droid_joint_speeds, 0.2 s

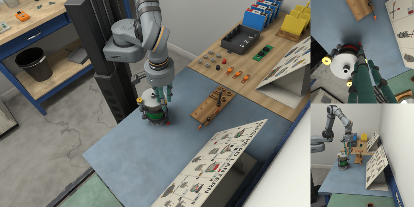R joints 24 41 16 109 -18 65 -155, 340 -358 1020, -1 0 -100, 95 -30 0, 35. Torso joints 774. Base. Camera 512 -845 1667, -25 57 -78, 96 25 -12

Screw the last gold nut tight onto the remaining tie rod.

[-0.11, 0.13, 0.04, -0.07, -0.02, 0.04, 0.78, 0.84, 0.000, 0.000, 0.000, 0.00]
